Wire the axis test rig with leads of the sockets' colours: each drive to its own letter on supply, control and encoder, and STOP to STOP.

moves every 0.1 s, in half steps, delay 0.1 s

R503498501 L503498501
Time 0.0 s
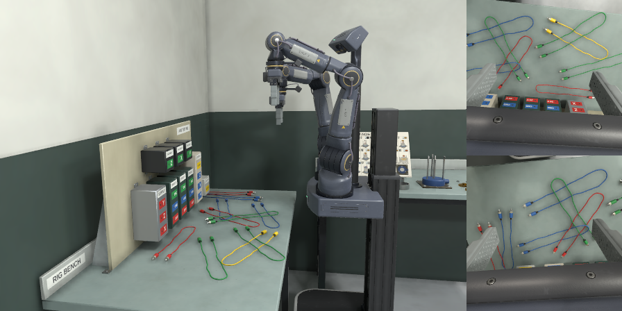C509 R551538700500600500481500402110e608487754 L540514630500600500482500402110e610488633

B500504500
B501513500
B503526500
B504538499
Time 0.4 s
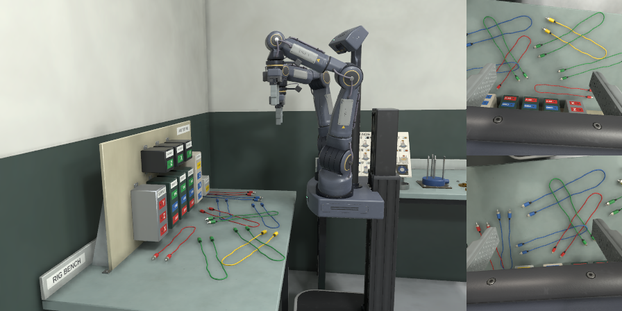C509 R550538695500600500481500402110e606487748 L538513626500600500482500402110e609488628

B504548499
B505556500
B506560500
B506563499
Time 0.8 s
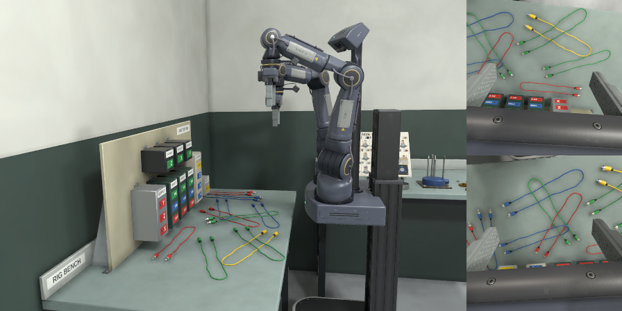C509 R543538672500600500481500402110e600487725 L532514602501600500482500402110e602488605

B505561499
B505557499
B505551500
B504541500
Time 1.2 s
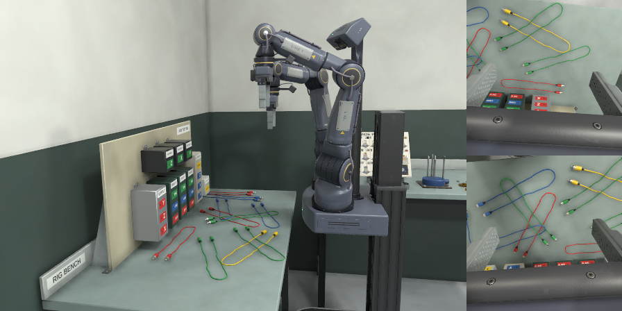C509 R536538647500600500481500402110e593487701 L524514577501600501481501402110e595488581

B502530500
B501518499
hold
hold
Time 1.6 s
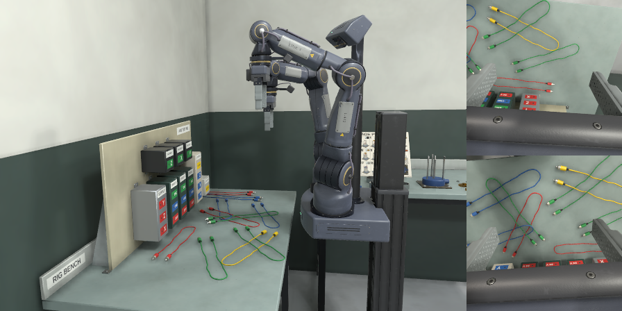C509 R534538639500600500481500402110e591487693 L522514569501600501481501402110e593488573

hold
hold
hold
hold
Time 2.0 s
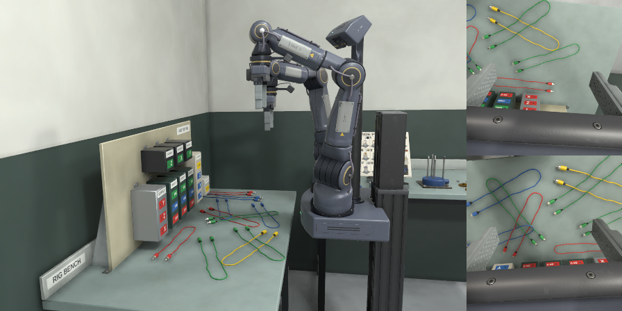C509 R534538640500600500481500402110e591487693 L522514570501600500481500402110e593488573

hold
hold
L500500500
L493506498501500502500
L481516493503498503500
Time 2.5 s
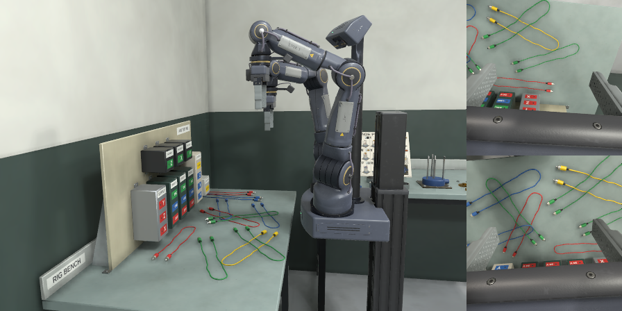C509 R534538639500600500481500402110e591487693 L521514569500600501481501402110e592488572

L470528491506498506500e489504478
L457540490507498508500e484506469
L445550492507498508500e477508467
L436562495507496508500e469508468
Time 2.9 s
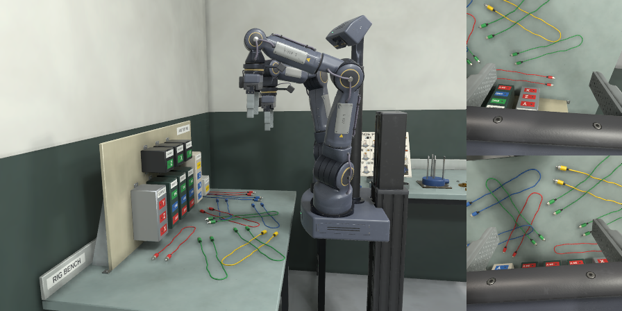C509 R534538639500600500481500402110e591487693 L514521568496600505482504402110e590489568

L427574502509496508500e463510468
L424584511507498508500
L421592523505498509500
L424596532504498507500e446512488
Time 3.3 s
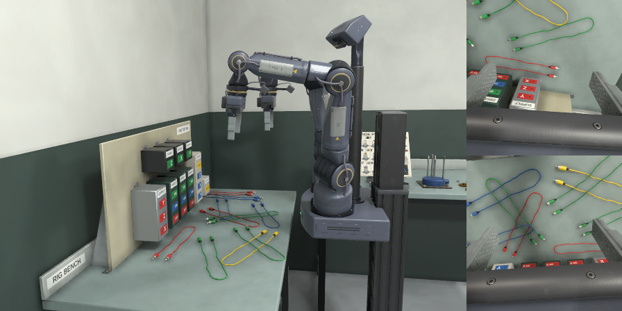C509 R534538639500600500481500402110e591487693 L495541569490599510485508402110e579492560

L431598540502500508500e443510499
L438600549e442508508
L447598550498500507500e444508515
L457588551496502508500e449506524
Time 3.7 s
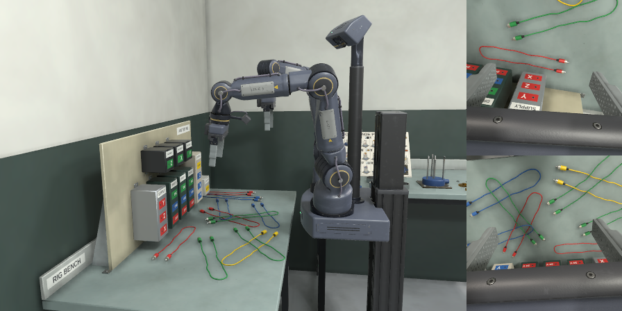C509 R534538639500600500481500402110e591487693 L482561577487599511484509402110e569493561

L467580550494502508500e455504529
L474570546494502506500e459504530
L481560541494504506500e465504530
L487546533494504506500e475502529
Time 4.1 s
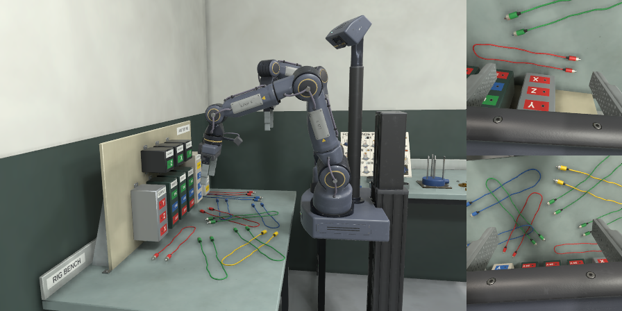C509 R534538639500600500481500402110e591487693 L475578587483598507482504402110e558494566

L493534525495502506500e482500524
L497522516e488500516
L500510508499502503500
hold
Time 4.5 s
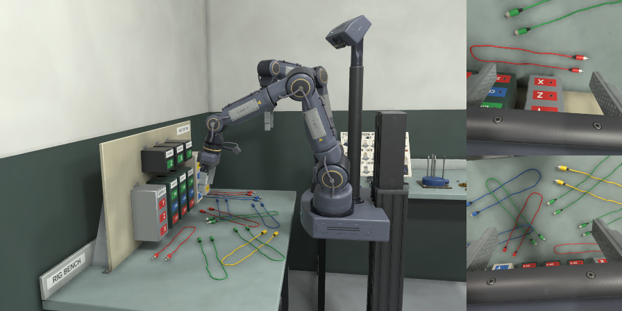C509 R534538639500600500481500402110e591487693 L473585592480598504480500402110e554495572

hold
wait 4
L503496501
hold
hold
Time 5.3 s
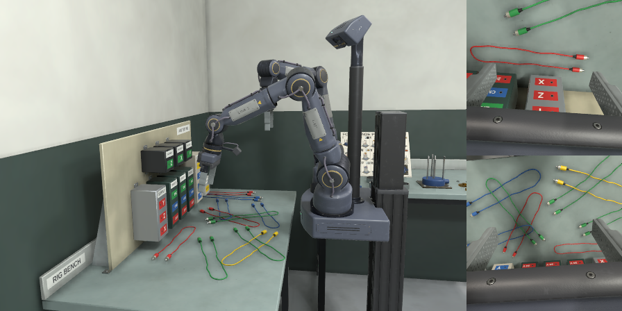C509 R534538639500600500481500402110e591487693 L473585592480598504480500402110e554495572

hold
L497518476500496500460
L490538449500492500460
L489556426500490500460
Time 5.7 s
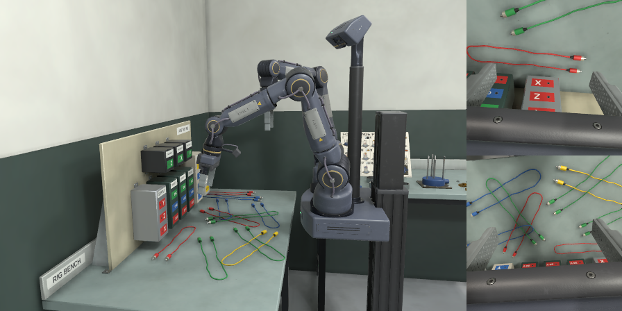C509 R534538640500600500481500402110e591487693 L472587589480598504482500402110e554495571

L493566412500488500500
L502568407500486500500
L511566407498488501460
L521564406498488501460
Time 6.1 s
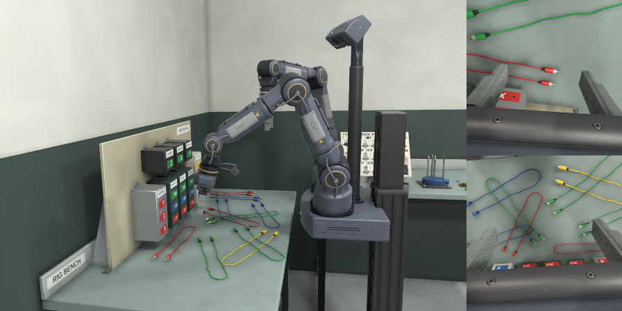C509 R534538639500600500481500402110e591487693 L471603567480598502492500400070e547500566

L528564408500488500460
L536562407501488502464
L545560409501488502500
L548552418498490501500
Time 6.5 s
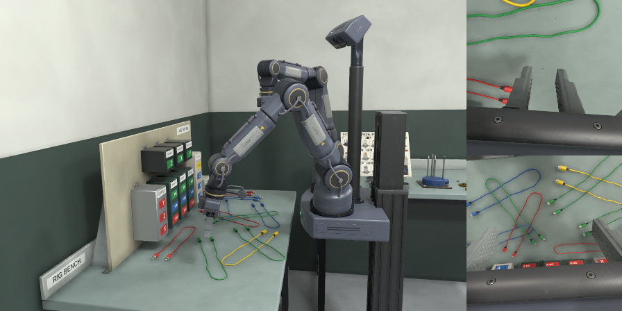C509 R534538639500600500481500402110e591487693 L477616549479598500500500400020e545503561

L548548424498492501500
L544538438500494500500
L534528454500494500500
L518512478
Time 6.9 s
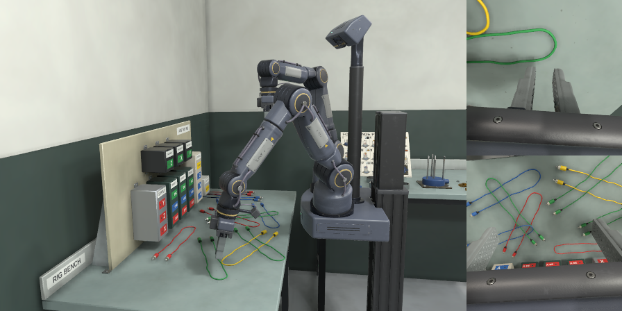C509 R534538639500600500481500402110e591487693 L487626534479598499506500400020e545507553

L506502494
L503498501
hold
L501502502500502500500
L496520501500518500500
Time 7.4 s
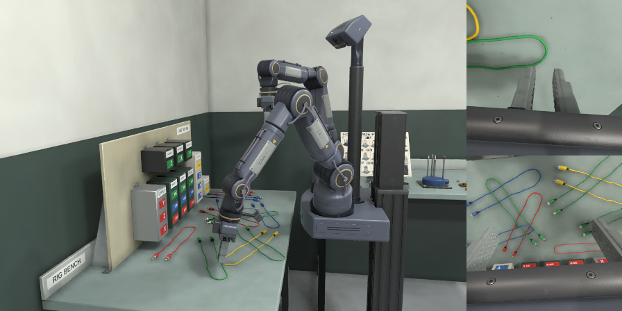C509 R534538639500600500481500402110e591487693 L488628532479598499506500400020e545508551

L493540498500534500500
L491548499498534501500
L492546500498526501500
L492538502500516500500
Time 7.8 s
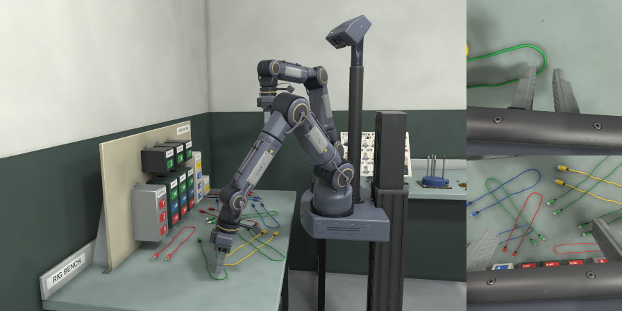C509 R534538639500600500481500402110e591487693 L486636532480598503485500401020e542514546

L494532502500506500497
L499518503501500502497
L501504502501500502497
L503498501500500500497
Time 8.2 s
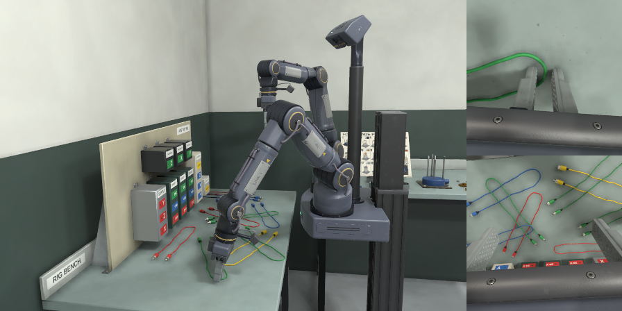C509 R534538639500600500481500402110e591487693 L485642532479598504481500402017e539519543

hold
L501498502498500501497
hold
L501498502500500500497
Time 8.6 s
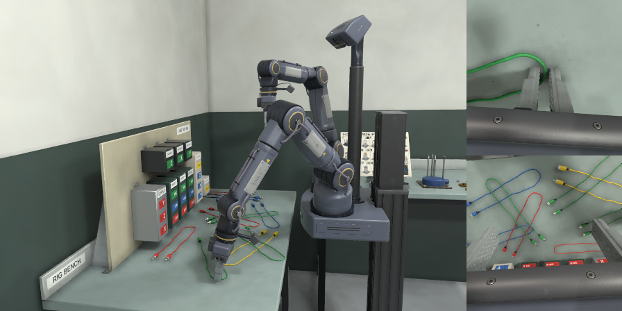C509 R534538639500600500481500402110e591487693 L485642532480598504481500402011e539519543

hold
L503498501500500500497
hold
hold
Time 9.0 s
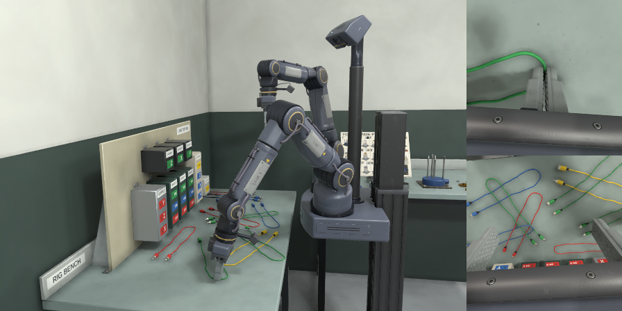C509 R534538639500600500481500402110e591487693 L485642532480598504481500402003e539519543

hold
hold
L500482481500492500506
L498470459500482500500
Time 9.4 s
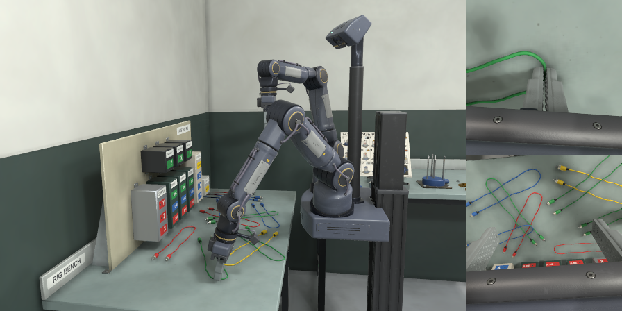C509 R534538639500600500481500402110e591487693 L485641530480598503483500402003e539519543

L494474435500474500500
L491488419500470500500
L491494411500474500500
L491492411499482503500
